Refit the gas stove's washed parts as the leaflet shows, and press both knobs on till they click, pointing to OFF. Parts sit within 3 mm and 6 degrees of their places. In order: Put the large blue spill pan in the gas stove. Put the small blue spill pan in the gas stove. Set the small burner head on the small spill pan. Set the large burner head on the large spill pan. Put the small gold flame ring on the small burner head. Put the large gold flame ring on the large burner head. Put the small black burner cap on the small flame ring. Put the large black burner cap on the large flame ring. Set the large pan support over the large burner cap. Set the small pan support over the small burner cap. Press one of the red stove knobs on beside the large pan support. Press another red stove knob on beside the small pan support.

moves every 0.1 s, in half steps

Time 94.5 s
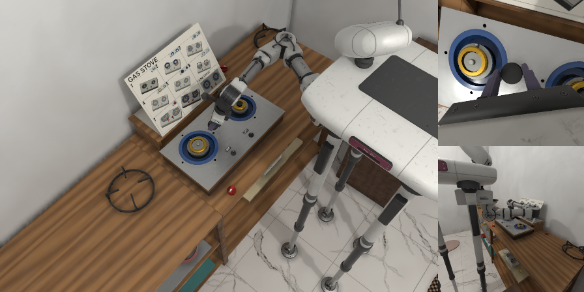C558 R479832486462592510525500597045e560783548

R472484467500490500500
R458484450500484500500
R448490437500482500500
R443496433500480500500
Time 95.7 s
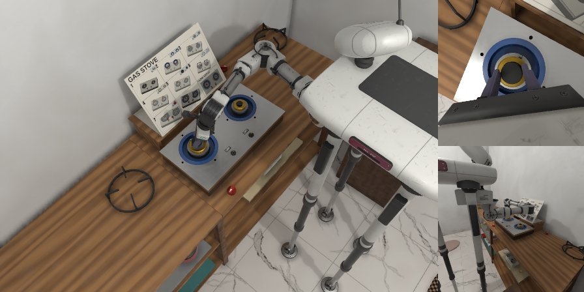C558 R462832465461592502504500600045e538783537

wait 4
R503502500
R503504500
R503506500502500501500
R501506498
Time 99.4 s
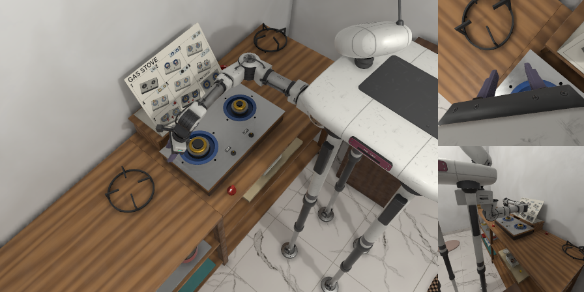C558 R435830449453588493484499599056e520785520

R397532437497478513500
R401536440498478512500
R412534446497480510500
R430534456495484509500
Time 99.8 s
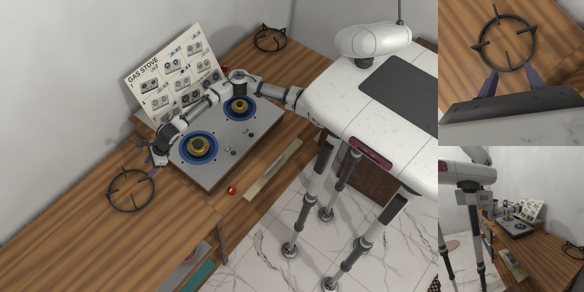C558 R412837434449584482467500594056e510792504

R450530470497490507500
R473524483499494504500
R488516493
hold
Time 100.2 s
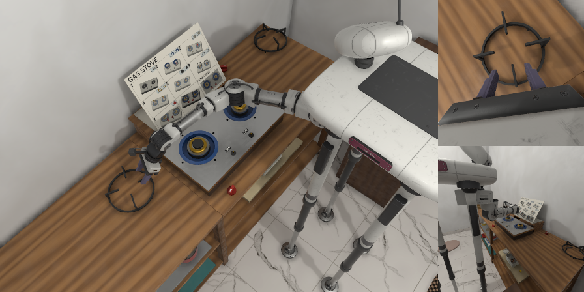C558 R404842430447582478462500592056e508796497

R498502499
hold
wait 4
R497504500500500500474
R493508499
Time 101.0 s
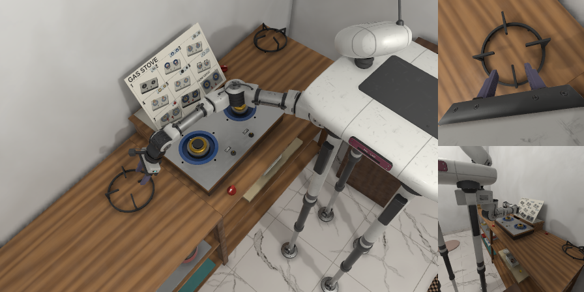C558 R404843430447582478462500592056e508796497

R490516497
R490522497
R490528500e498506490
R491530498
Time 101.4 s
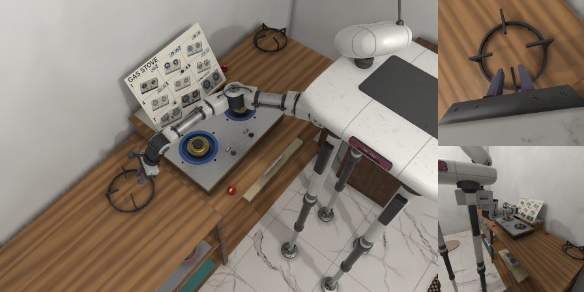C558 R402847429447582478462500592030e507798494

R494530498
R497530497
R499524502
R500516500
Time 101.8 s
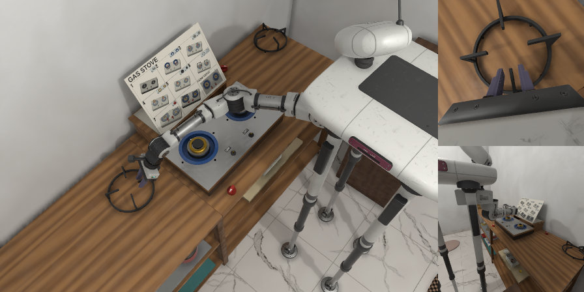C558 R401853429447582478462500592030e507801493

R500508500
hold
hold
R500500500500500500470
hold
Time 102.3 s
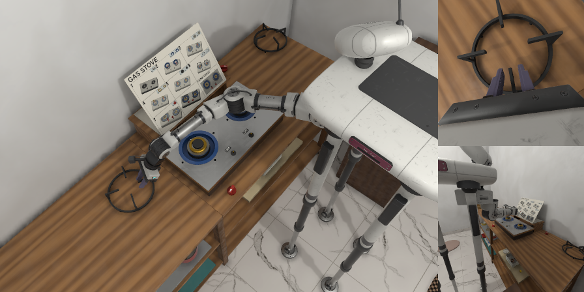C558 R401854429447582478462500592030e507801493

hold
hold
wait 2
R500498500
R500492500
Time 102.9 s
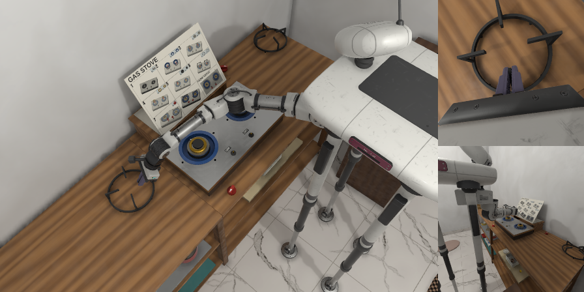C558 R401854429447582478462500592006e507801493

R500482500
R502462501
R509444502499502502500
R529430506497504503500
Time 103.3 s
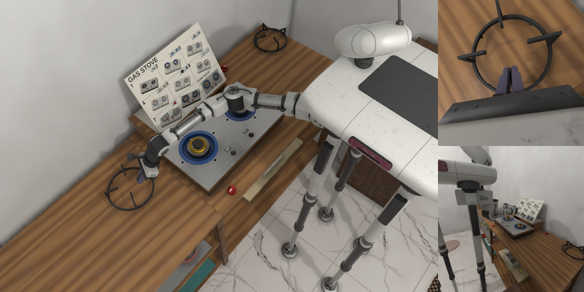C558 R402848429448583479462500593006e507798494

R551426508497506503500e515462551
R565420512500508503500e523456560
R573416515499508502500e524450559
R576416518499508502500
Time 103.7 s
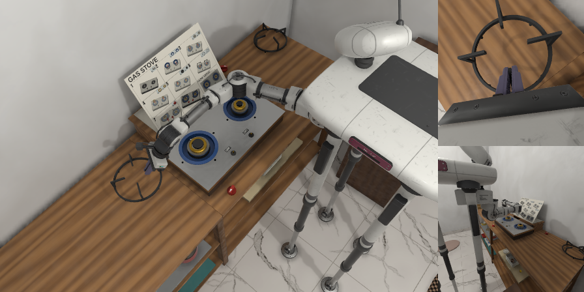C558 R415832431446582481467500595006e511789506

R576414521499508502500
R579420523500510500500
R581426530500510500500
R587442535499510502500
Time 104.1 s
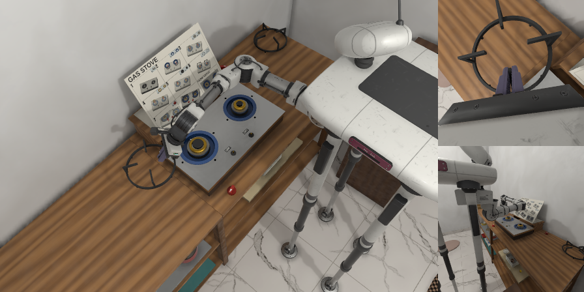C558 R430817435445582485473500596006e518780517

R594460543499512502500e553474561
R598480551500514500500e557478560
R597494555500514500500e563490562
R594504561499512502500e572502564
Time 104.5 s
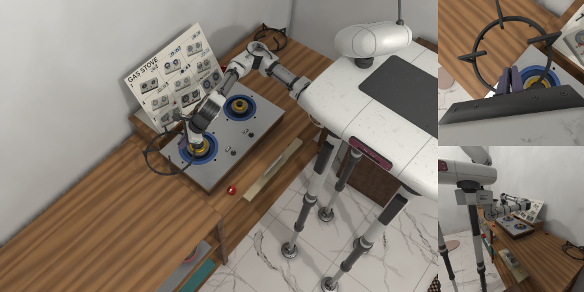C558 R453810447444582491484500599006e531776530

R592506567499512502500e577506560
R590512570500514500500e583508560
R581522568500512500500
R558544552499508502500
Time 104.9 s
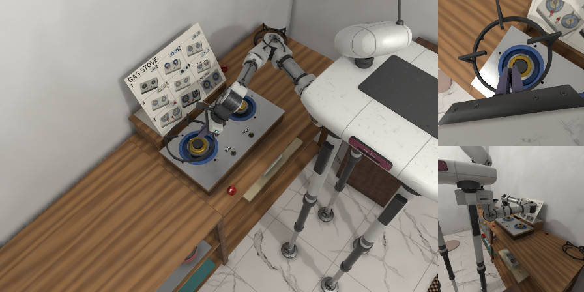C558 R470813459443582495492500600006e548778542

R533564532499506502500
R514568511
R504556501
R503538500
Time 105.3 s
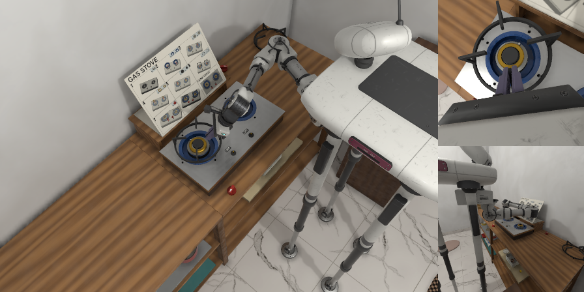C558 R476826465443582497495500600006e554786546

R502522501
R500508500
hold
hold
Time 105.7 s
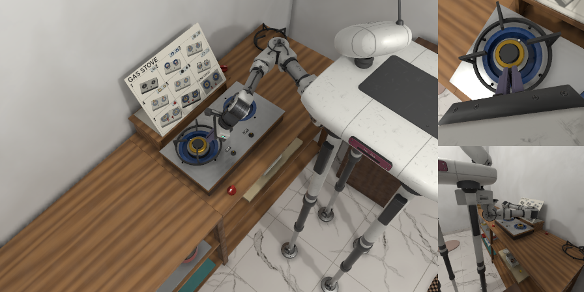C558 R476831465443582497495500600006e554788546

hold
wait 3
R500498500499500504500
R500502500499500507500
R499504502501500508500
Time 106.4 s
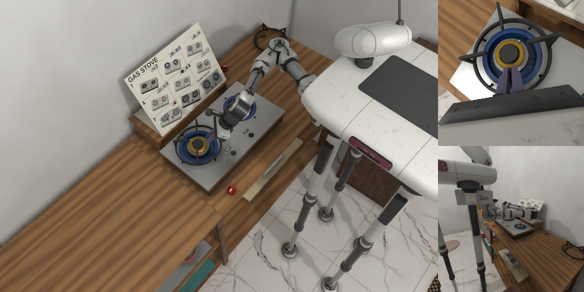C558 R476831465441581497495500600006e554789546

R499502502501498508500
R500502500
R500506500499500504500
R500508500
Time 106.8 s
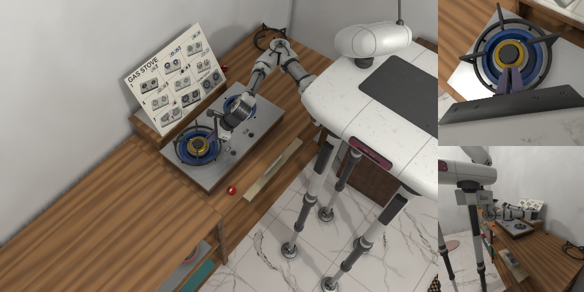C558 R475833466438579497495500600006e556790546

R500508500
R500508500
R501508498
R501508498
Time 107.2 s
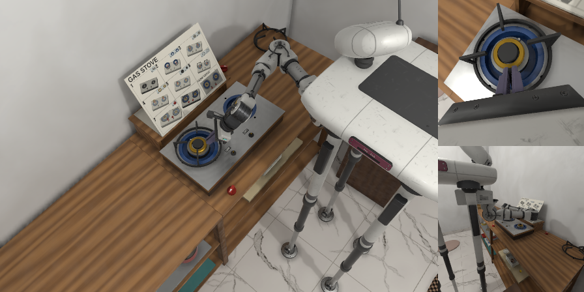C558 R475835466438579497495500600006e556792546

R500508500
R500504500
hold
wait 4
R500502500500500497524
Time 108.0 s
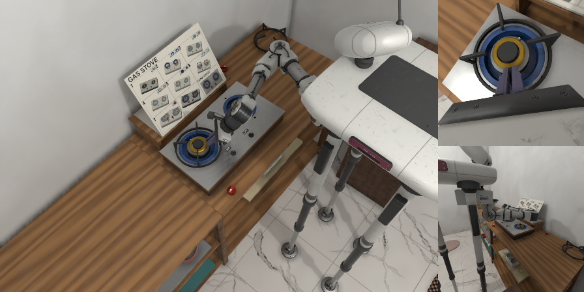C558 R475836466438578497495500600006e556793546

hold
hold
hold
hold
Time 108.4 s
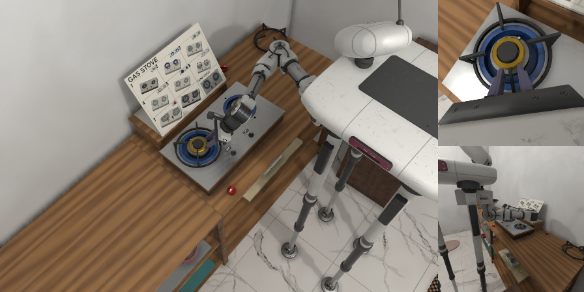C558 R475836466438578497495500600027e556793546

hold
R500494500
R500480500
R501462508500502500500
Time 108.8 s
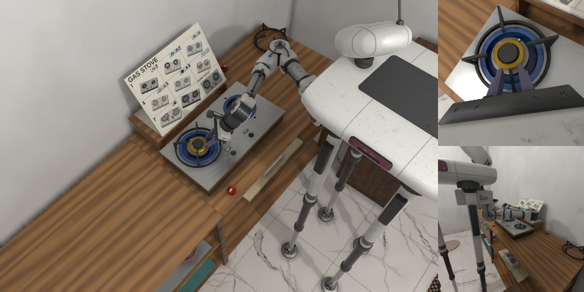C558 R475835466438579497495500600030e556792546

R502444523501504498500
R507444555500510497500
R517460594500516497500
R524476620500522497500
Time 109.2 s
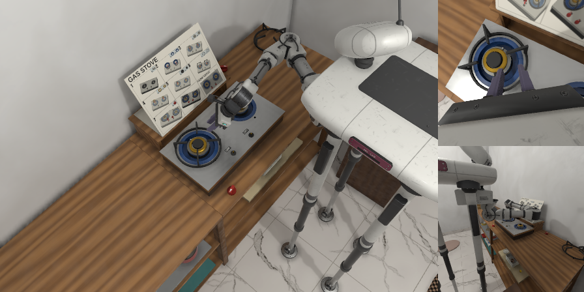C558 R477824477439580501502500600030e565786550

R529484626501524496500
R530488625501524496500
R533490625501524496500
R535490624498524496500
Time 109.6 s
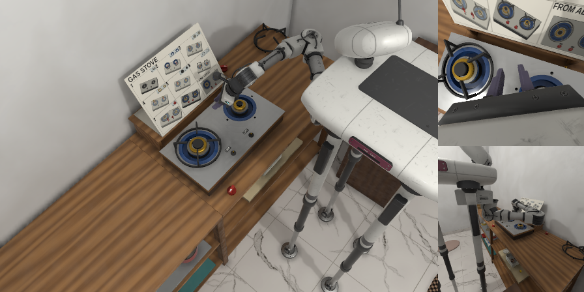C558 R485821508443581513522500598030e587786554

R538492624498524496500e592494498
R542494622501524496500
R545494622501524496500
R548494619498524496500
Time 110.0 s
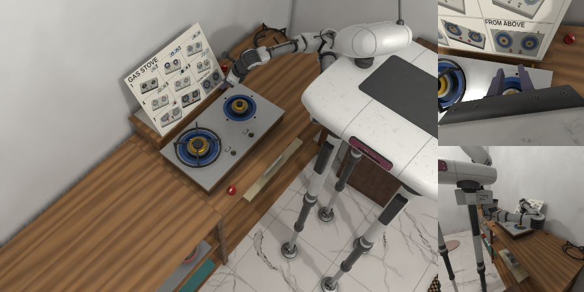C558 R493819531448583521537500593030e607786552

R551496619498524496500
R553498618501524496500
R557502616501524496500e554500485
R560508613498524496500e549502484
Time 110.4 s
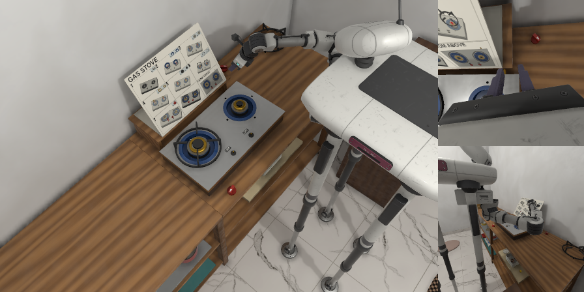C558 R507819560456585529555499584030e620787549

R561514612498524496500e547502484
R565520610498524496500
R567522608500524497500
R569528605500524497500
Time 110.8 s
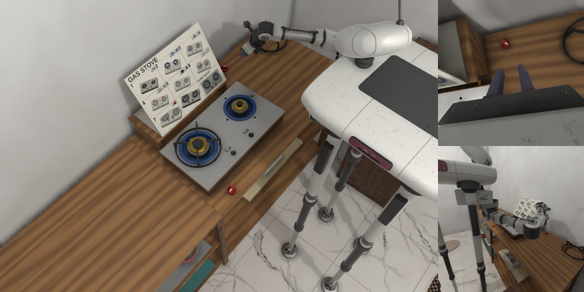C558 R519823581463586534567499574030e629789545

R570530604498524496500e526512487
R573530601497524497500e523506488
R576530600497524497500
R578532597500524497500
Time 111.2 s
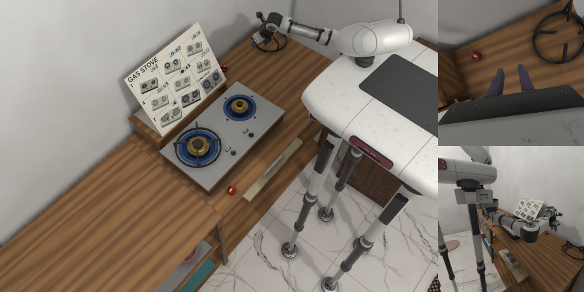C558 R537830605472588539580499560030e634791543

R579532596500524497500
R580532591497522497500e504508498
R579534587497522497500e500508500
R572532577498520499500e500506500
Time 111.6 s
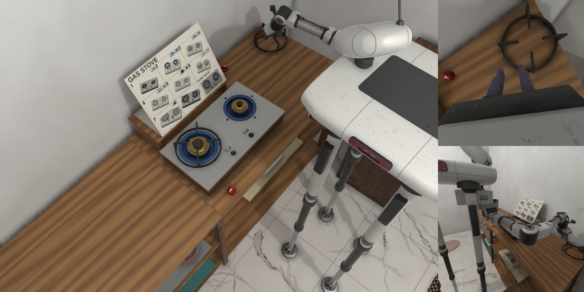C558 R553836623479589541588499547030e635794542

R559528561498516499500e497508500
R543522543501510498500e496510502
R524518525501506498500
R511512512
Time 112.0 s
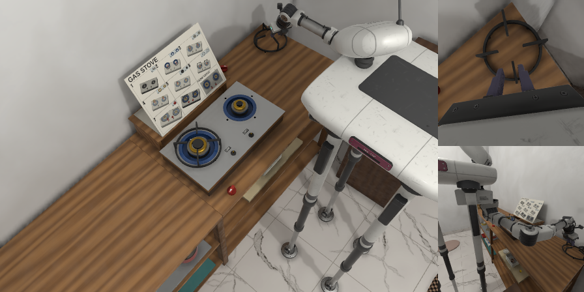C558 R563841633483589542592499539030e634796542

R503506505500502500500
hold
hold
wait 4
R499508504
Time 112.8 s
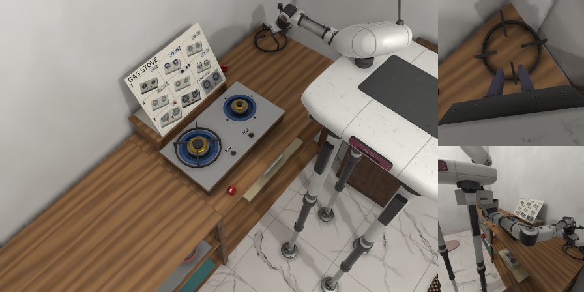C558 R563842633484589542592499539030e634796542

R498520509
R496532512
R497538513500500503500
R497538510
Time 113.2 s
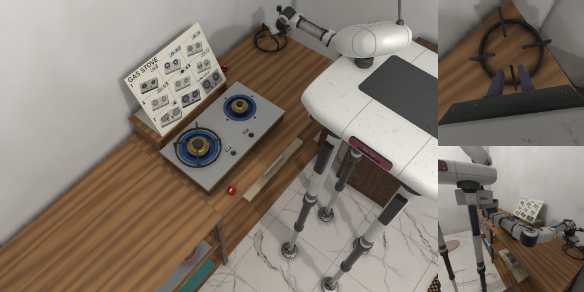C558 R562847635483589542592499539030e632800543

R497532507
R497526503
R500518500
R502510501
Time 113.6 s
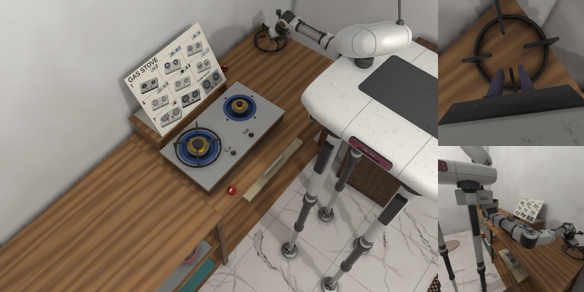C558 R562854637483589542592500539030e631803543

hold
R500500500
hold
R500500500500500500470
R500500500
hold
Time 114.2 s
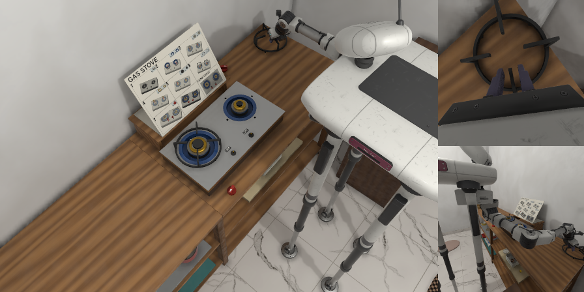C558 R562854637483589542592500539030e631803543

hold
hold
hold
hold
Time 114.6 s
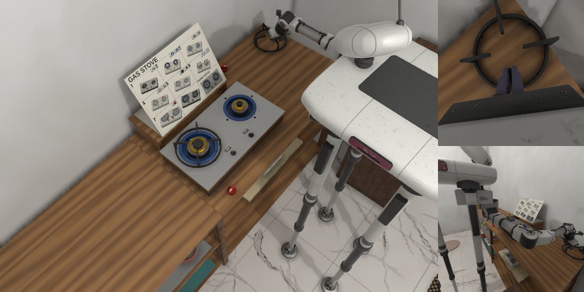C558 R562854637483589542592500538006e631803543

hold
R500498500
R500492500
R500482500
R500464497e507474501
R499450492e511470499
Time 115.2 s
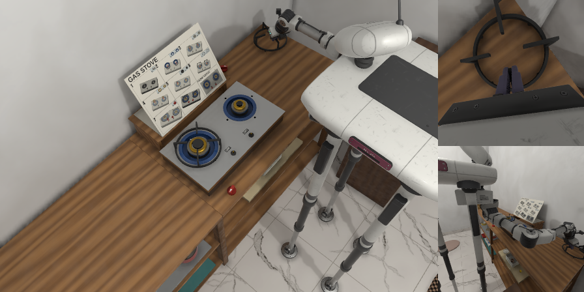C558 R562851636483590541592500539006e631801543

R497442466502504501500
R488442439502506501500
R485444421503506500500
R482446411502506501500
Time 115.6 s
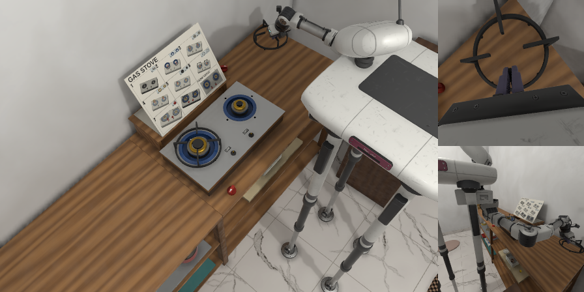C558 R560841627484589542593500536006e637796541

R480450404500506500500e532472482
R479452403500506500500e524474486
R476454403500506500500e520478488
R475456405502506501500e511474493
